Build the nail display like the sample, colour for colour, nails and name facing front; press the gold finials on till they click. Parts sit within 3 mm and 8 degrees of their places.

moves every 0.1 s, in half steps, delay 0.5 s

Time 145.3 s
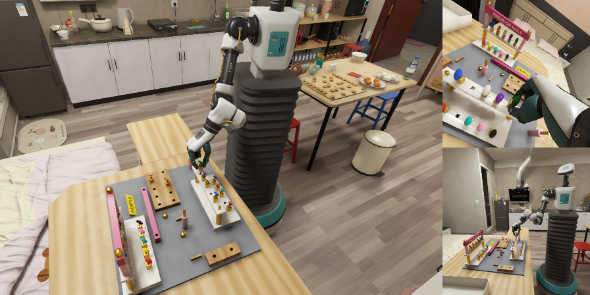C538 R489662428506599486410499457004t518533624i517559626m507545563r490543556l478542551e509646519

R503502500
R503506500
R501510502t499512496
R501510502
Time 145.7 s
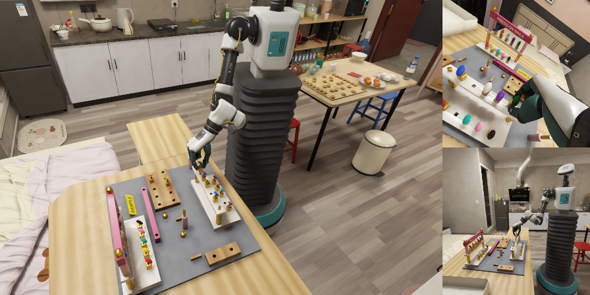C538 R488663428502599484413494451004t518533624i517559626m507545563r490543556l478542551e509648522

R500510503
R501508502
R501508502
R502508503
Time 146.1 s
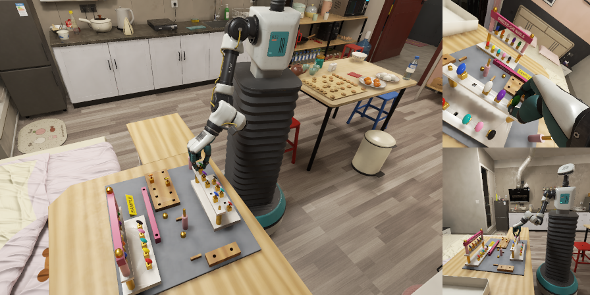C538 R489664428502599484413493451004t518533624i517559626m507545563r490543556l478542551e509648523

hold
hold
R501496502
hold
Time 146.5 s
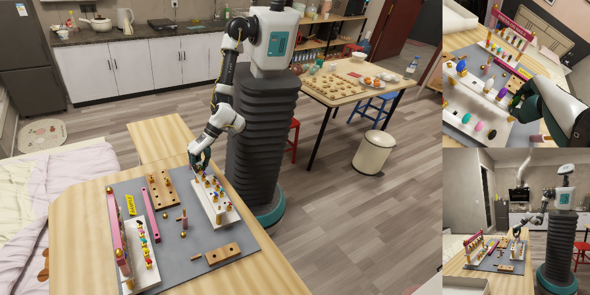C538 R488667428502599484413493451004t516533624i517559626m507545563r490543556l478542551e509648524

hold
hold
hold
hold
R501498502t501507498i501491497
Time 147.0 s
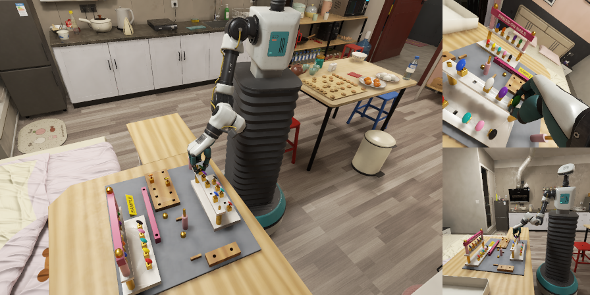C538 R489668428502599483413493451004t516533624i517559626m507545563r490543556l478542551e509649525

Rt500501500i500498500
Rt500498500i500502500
Rt500497500i500504500
Rt500492500i500510499m500500502r500499501l500499501
Rt499491500i499510499m500501504l500500503
Rt499496500i499506500m500500506r500498506l500499504
Rm499500506r500499504
R501490502m499499505r500499507l501497504
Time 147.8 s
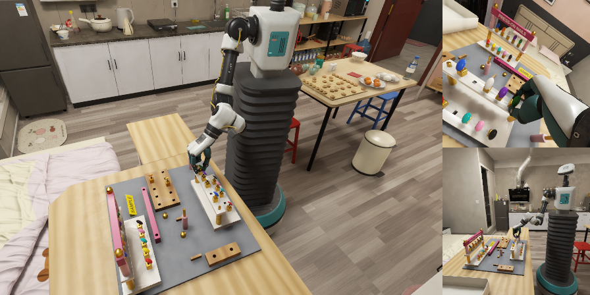C538 R488668428502599484413493451006t516531624i517560626m507545563r490543556l478542551e509649525

R501476502m500500502r500499505l501498503
R501458502i499499500m500500502r500499504l501499503
R502438503m500500502r500500502
R500434503500496500500l501500501
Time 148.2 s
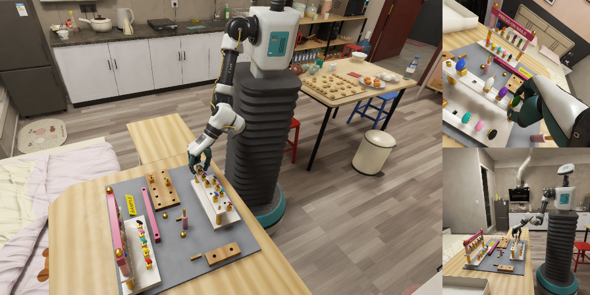C538 R488668428502599484413493451019t516523624i516570625m507545567r490542558l478541554e509649525

R493448501501486502500
R480470501502472503500m500499501l500500501
R461486503502452503500
R448494505502436506500m500499501
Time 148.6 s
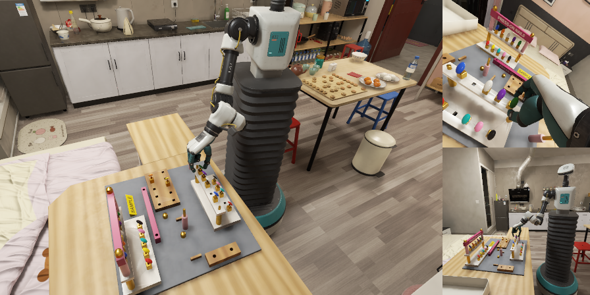C538 R488665428502599484413493451018t515524624i516570626m506545571r490540564l478539558e509648523

R441496506502426509500m500500501
R441496506502422509500
R443502505501420507500
R444510504499420506500
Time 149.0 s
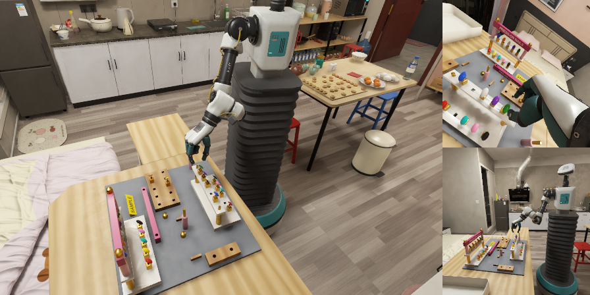C538 R487655428502599484416493446018t515524624i515570626m506544573r490541566l479539559e504646521

R447524504498424507500
R448536503497430505500
R454550501497440505500
R457556501495448504500
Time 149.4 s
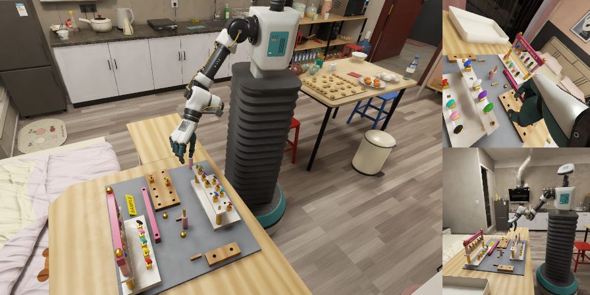C538 R475654429503599488454491412017t515524624i515569626m506543574r490541566l478539560e474636532

R467558501495456504500
R473554501495464504500
R486542501497476502500
R494528502498486501500
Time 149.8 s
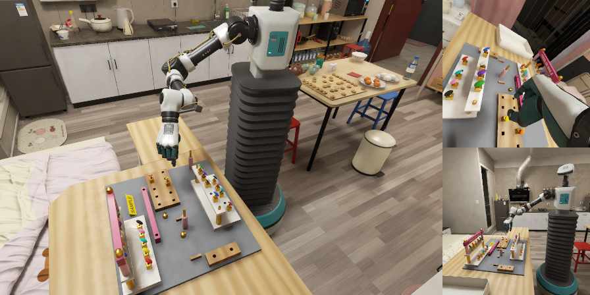C538 R465658430504599490499490400017t515524624i515569626m506543574r490541566l478539560e453615539

R500512503
hold
R501498502
hold
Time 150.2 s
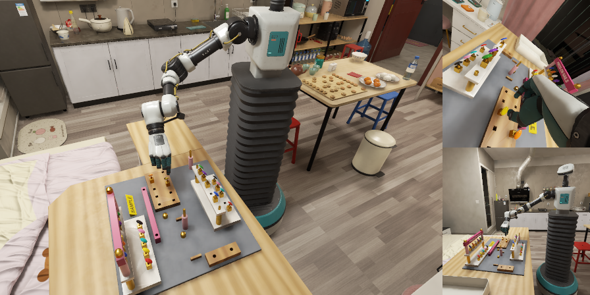C538 R457671430505599489535488407017t515524624i515569626m506543574r490541566l478539560e454616536

hold
R501506502
R504520502501500502500
R504540502
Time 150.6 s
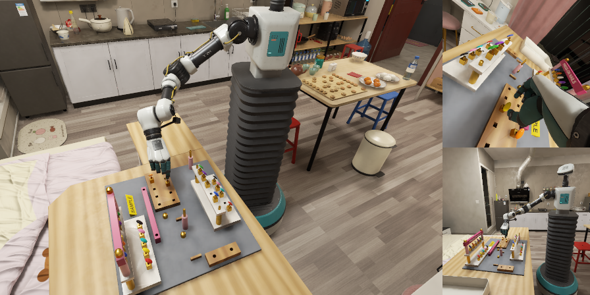C538 R456675430505599489541487410017t515524624i515569626m506543574r490541566l478539560e456618535

R504550502
R501546502
R501532502t499504501i500494500
R501516502
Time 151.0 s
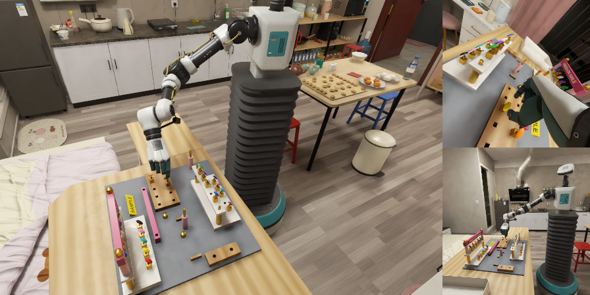C538 R455675430505599489541487410017t515524624i515569626m506543574r490541566l478539560e456618534

R503504500t500504500i501493500
Rt501506500i501493500
Ri501494500
Rt500505500i500493500
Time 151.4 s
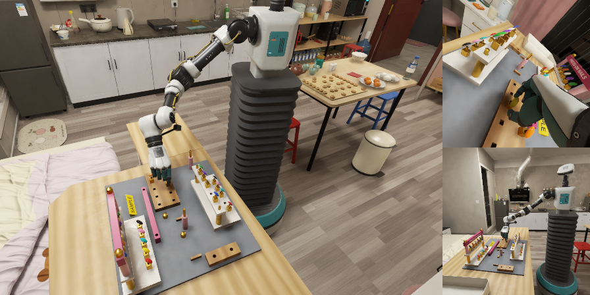C538 R455685430505599489541488410017t515524624i515569626m506543574r490541566l478539560e461624532

Rt500501499i500497499
Rt500506498i501492497m500500499l501500499
Rt501512496i502487495m500500497r500500497l501500497
Rt501516495i503484494
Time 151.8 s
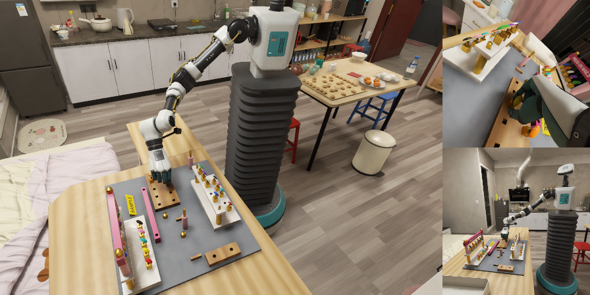C538 R455688430505599489541488410008t515529625i516562626m506544574r490541566l478539560e463625531

R502488503m500500497r500500497l501500497
R502474503t501514496m500500497r500500497l501501497
R502450503m500500497
R502424503m500500497r500500497l500500498
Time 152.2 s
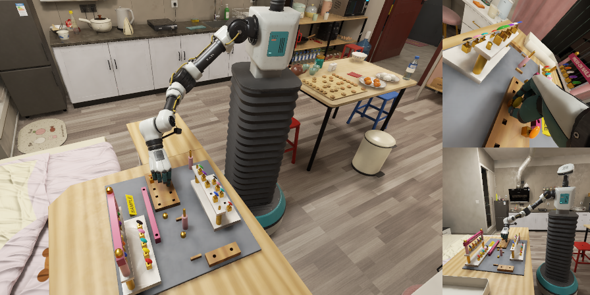C538 R455688430505599489541488410005t515532624i516559626m506544574r490541566l478539560e463625531

R507404499500504500500m500500497r500501497l500500498
R515398496500510500500
R532402492500522500500m500500497r500501497l500501498
R550406486500534500500
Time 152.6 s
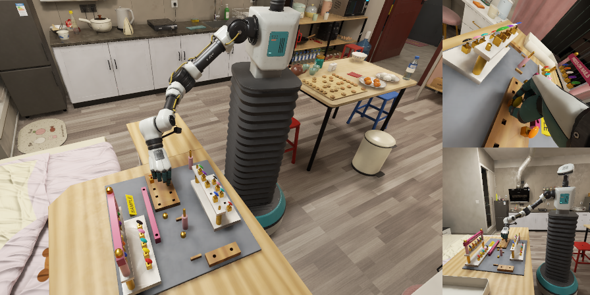C538 R455687430505599489541488410003t515533624i516559626m506544571r490540563l479539556e462624532

R566412480500546500500t502514496m500500497r500501498
R580416475500556500500
R587420471500562500500m500501498r500501499l500501499
R588428469500566500500
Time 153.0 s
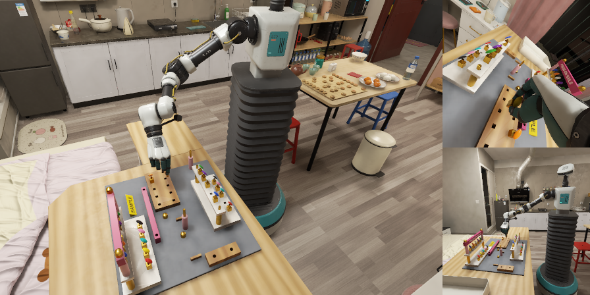C538 R456670430504599489538488408003t515533624i516559626m506544567r490541559l479540553e454615535

R584438471500564500500
R586458473500562500500
R584484474500562500500
R588514473503564500500
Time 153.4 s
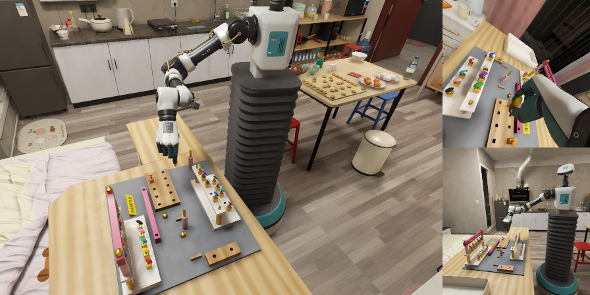C538 R468652426500599489511489401003t515533624i516559626m507544564r490542556l478540552e456618535

R594546471503570500500
R603572469503574500500
R600590472502568503500
R585596476501558504500
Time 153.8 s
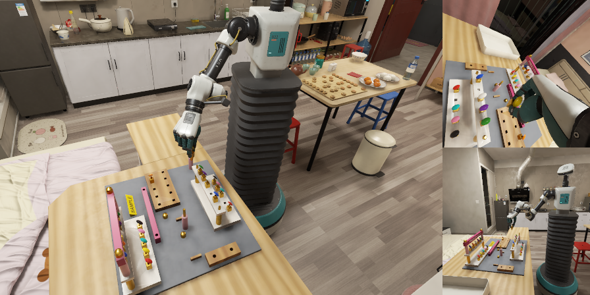C538 R484640420496599488468488406004t515533624i516559626m507545563r490542556l478541551e488637517

R556598484500540503500
R529596492498522501500
R511594501499510498500
R504584505
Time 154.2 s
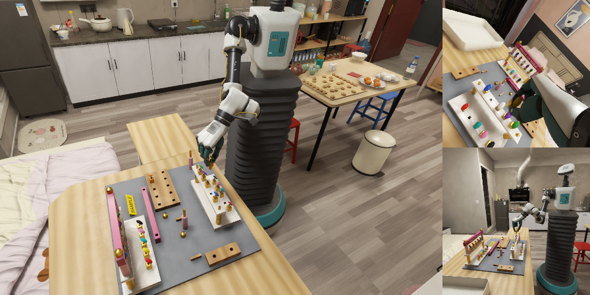C538 R501647414493599492428489431004t515533624i516559626m507545563r490542556l478541551e523639506

R501560504
R501536502
R503516500
hold
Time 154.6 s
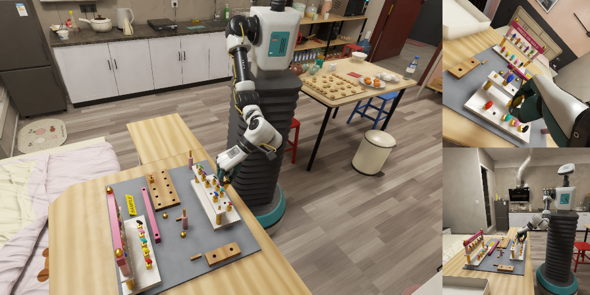C538 R513667409489599496411488456004t515533624i516559626m507545563r490542556l478541551e536634502

hold
hold
hold
hold
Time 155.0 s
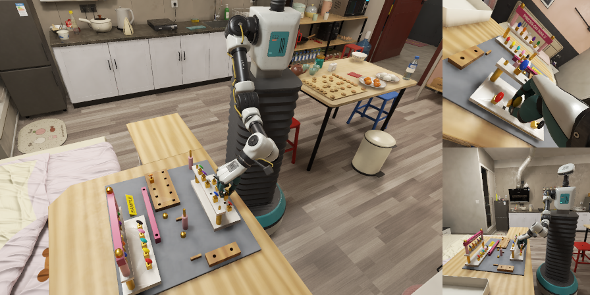C538 R513680410489599496410488457004t515533624i516559626m507545563r490542556l478541551e536635503

R500496503500500497500
R500498503502502496500
R500500503502502493500
R501500502502502493500
R501498502501502494500
R501498502
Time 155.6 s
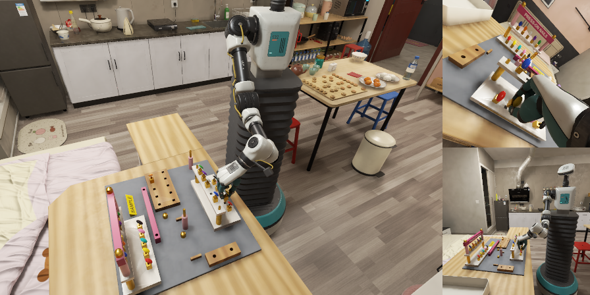C538 R514682409489599495410488457004t515533624i516559626m507545563r490542556l478541551e536635503

R501502502
R501506502
R502508503
R502510503
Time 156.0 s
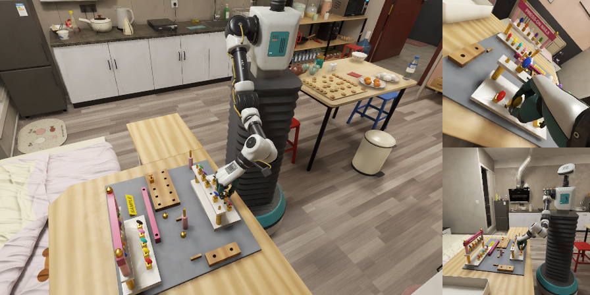C538 R513682410493600497410493458004t515533624i516559626m507545563r490542556l478541551e535635503

R502510503
R501508502
R501508502
R501508502
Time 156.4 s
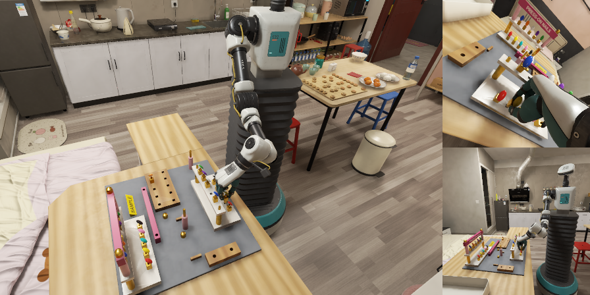C538 R513684409495600497409494459004t515533624i516559626m507545563r490542556l478541551e535635502

hold
hold
R501498504
hold
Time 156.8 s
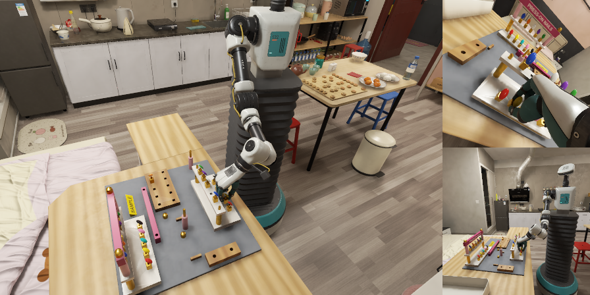C538 R514686410494600497409494459004t515533624i516559626m507545563r490542556l478541551e535634502

hold
Rt502507498i501492498
Rt499500500i500499500
Rt500498500i500502500
Rt500496500i500504500
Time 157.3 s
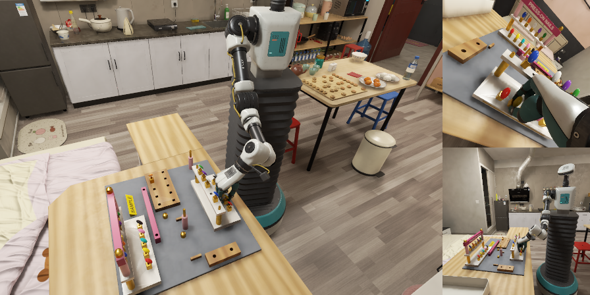C538 R513687409495600497409494459004t515533624i516559626m507545563r490542556l478541551e535634502

R501498502t500491500i500510499m500500502r500499502l500499501
Ri499510499m500497504r500497503l501498505
R501494502500500500500t500496500i499506500m500499506r500498506l500499504
Ri499501500m500500506l500499503
R501488502m500500506r500500503l500499504
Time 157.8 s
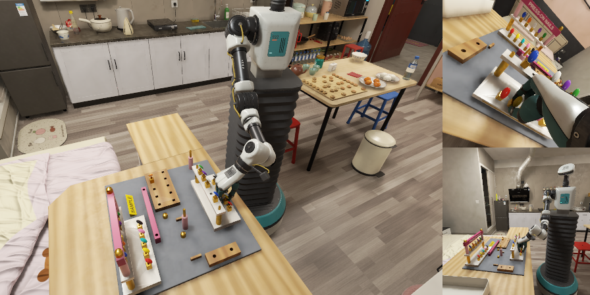C538 R513687410494600497409494459006t515532624i516560626m507545563r490542556l478541551e535634502

R501478502m500500505r500500502l501499504
R501456502r500500502
R502432503r500500502
R497410502500496500500r500500502l500500501
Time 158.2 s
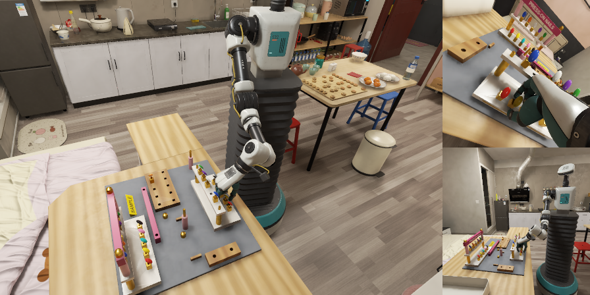C538 R513688410495600497409494459018t515524624i516570625m507543567r490540559l478540554e535634502

R487396500500492500500m500500501
R464396500500482500500r500500502
R439402500502466499500
R408424504502450499500
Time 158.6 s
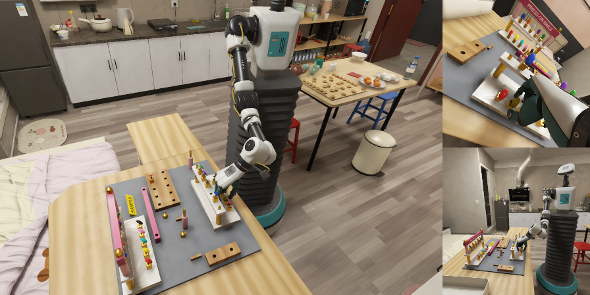C538 R513684410495600497409494459017t515524624i515569625m507543573r490540563l479539559e535635502

R384446508502436499500
R373470517502428499500
R371484524503424500500
R377494532503426500500
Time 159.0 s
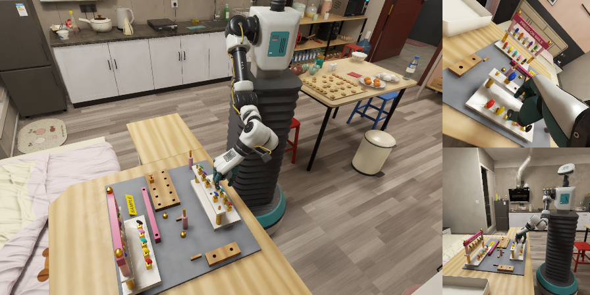C538 R510665409495600497412494453017t515524624i515569625m507543574r490540565l479539559e533635502

R383498537503428498500
R390506542503430498500
R395518548503432498500
R397536554502434499500
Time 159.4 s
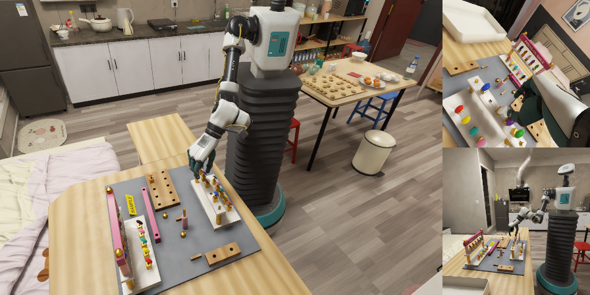C538 R493655410497600497432496427017t515524624i515569625m507543574r490540566l479539560e509638506

R404552556502440499500
R413564554502446499500
R432566546502456499500
R450562537500466500500
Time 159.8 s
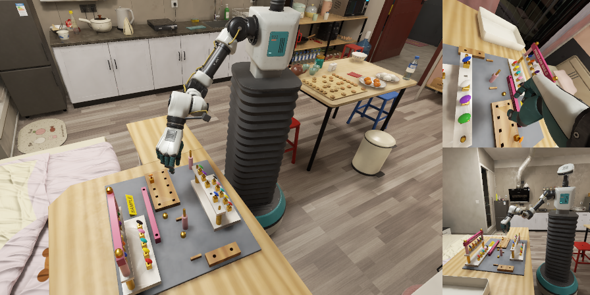C538 R465655418499600498483498402017t515524624i515569625m507543574r490540566l479539560e474629520

R475546523500480500500
R490528513500490500500
hold
hold
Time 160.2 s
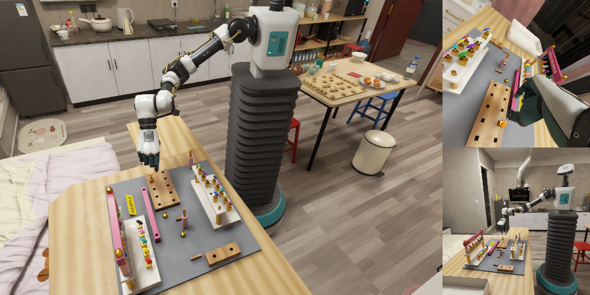C538 R446664428500600500525500403017t515524624i515569625m507543574r490540566l479539560e456615530

hold
R501508502
R501522502
R501540502
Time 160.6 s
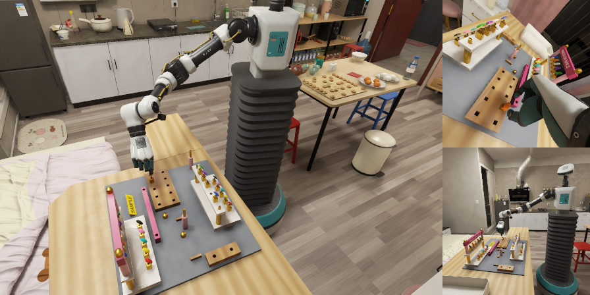C538 R439675433500600500541500409017t515524624i515569625m507543574r490540566l479539560e456615529

R501548502
R501546502
R503532500t500505500i500495500
R504516502
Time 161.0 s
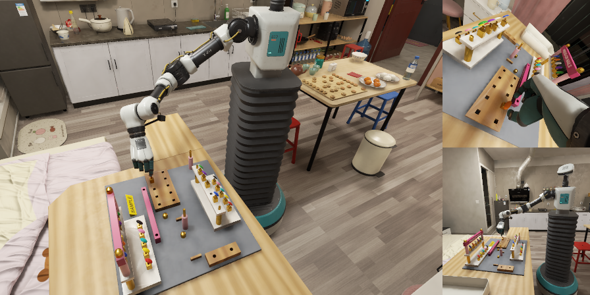C538 R439676434500600500541500409017t515524624i515569625m507543574r490540566l479539560e457615528

Rt500505500i500495500
Rt499504500i500495500
Rt499504500i500495500
Rt500504500i501495500
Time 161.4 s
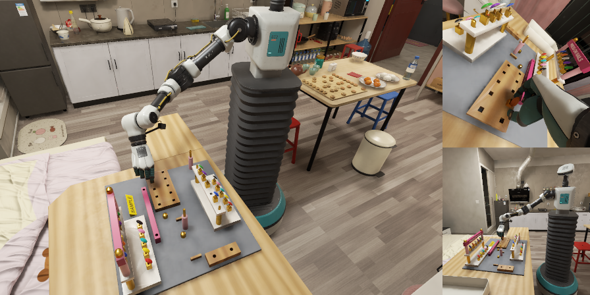C538 R438685434500600500541500409017t515524624i515569625m507543574r490540566l479539560e461619525

Rt500504500
Rt500501499
Rt501506498i501492497m500500499r500500499l500501499
Rt501511496i502487495m500500497r500500497l501500497
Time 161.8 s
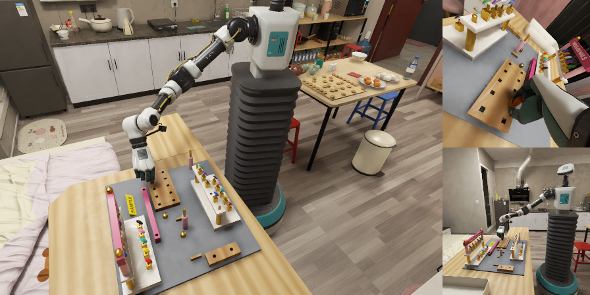C538 R439688433500600500541500409008t515530624i515563626m507543574r490540566l479539560e463620524

Rt501514496i502485495l501501497
Rm500500497r500500497
Rm500500497r500500497l501500498
Rt501512496i502485495m500500497l500500498
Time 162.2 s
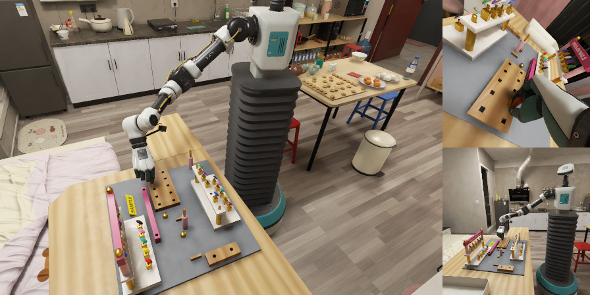C538 R439687433500600500541500409005t515532624i516561626m507543574r490540566l479539559e463620524

Rm500500497r500500497l500500498
hold
R502488506m500500497r500500497l500501498
R502474506
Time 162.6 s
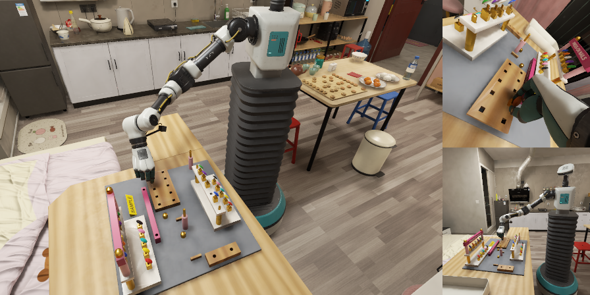C538 R439688433500600500541500409003t515534624i516560626m507544571r491540563l479540556e463620524

R501448504m500500497r499501498l500501498
R502420503
R508400497500506500500m500501498r500501499l500501499
R517392486500512500500
R535398470500526500500m500501499r500501499l500501499
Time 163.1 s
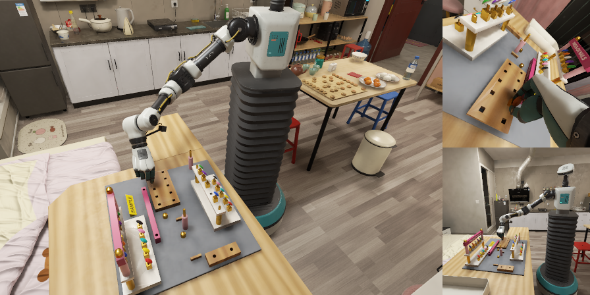C538 R439687433500600500541500409003t515534624i515560626m507544567r491540559l479540554e462620524

R555414451502544499500
R575440437502560499500
R587464433500568500500r499501499
R594484435498570501500
